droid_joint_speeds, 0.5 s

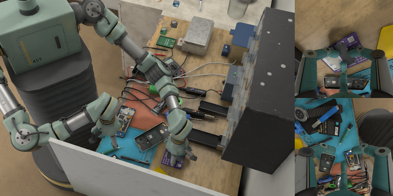R joints 68 -2 -79 92 112 -126 -41, 416 100 110, 0 0 -100, -100 10 0, 44, tips 0 -30 132, 26 15 133, -26 15 132. L joints 46 31 -37 69 85 -116 -171, 575 323 7, 3 -1 -100, 67 -74 3, 28, tips 0 22 133, 18 -11 132, -18 -11 132. Torso joints 375. Base. Camera 1015 -79 1259, -50 29 -82, 48 87 1

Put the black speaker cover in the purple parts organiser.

[0.00, 0.00, 0.00, 0.00, 0.00, 0.00, 0.00, 0.69, 0.000, 0.000, 0.000, 0.000, 0.000, 0.000, 0.000, 0.000, 0.000, 0.09, 0.09, -0.28, -0.01, 0.10, 0.20, 0.00, 0.81, 0.000, 0.000, 0.000, 0.000, 0.000, 0.000, 0.000, 0.000, 0.000, 0.001, 0.000, 0.000, 0.000]
